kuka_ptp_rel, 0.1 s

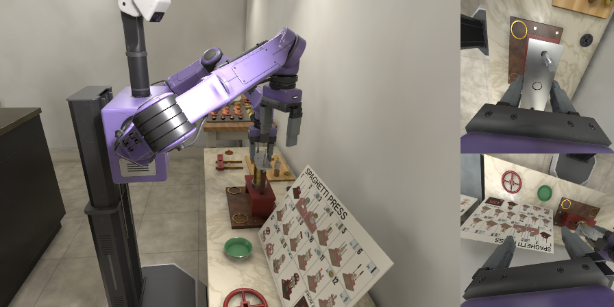R joints 148 59 61 99 -7 -137 65, 439 -312 411, 0 0 -100, -41 91 0, 94. L joints 125 4 60 88 -27 -82 -1, 465 -42 216, 0 0 -100, 100 -2 0, 54. Torso joints 714. Base. Camera 229 -991 673, 11 90 -41, 99 -12 1

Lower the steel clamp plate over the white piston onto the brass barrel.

L: PTP_REL {A1 -0.16, A2 -0.06, A3 -0.13, A4 0.05, A5 -0.23, A6 0.28, A7 -0.05}
L: GRIP(43.7)
